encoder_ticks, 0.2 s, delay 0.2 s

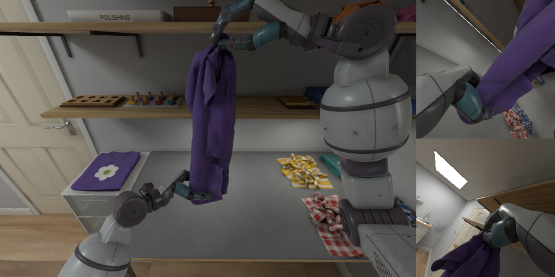R joints 72 26 -9 118 87 -64 -3, 607 -39 1500, 31 78 -55, 20 51 84, 0, tips 23 68 148, 31 87 154, 5 87 153. L joints 22 22 -12 126 59 -54 52, 580 4 1057, -2 -95 -31, -100 2 1, 31, tips 21 -29 153, 29 -81 155, 6 -79 155. Torso joints 523. Base. Head 0 32. Camera 173 0 1520, 85 0 -52, 0 -100 0
2871,2342,1940,3392,3036,1325,2012,0,23,68,148,31,87,154,5,87,153,2296,2293,1911,3477,2716,1430,2642,31,21,-29,153,29,-81,155,6,-79,155,523,0,0,2048,2048,2407

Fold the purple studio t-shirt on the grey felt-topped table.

2870,2342,1940,3392,3036,1326,2012,0,26,89,136,29,66,148,6,80,151,2296,2293,1911,3477,2715,1430,2643,16,22,-37,153,29,-73,155,5,-71,155,523,0,0,2048,2047,2407
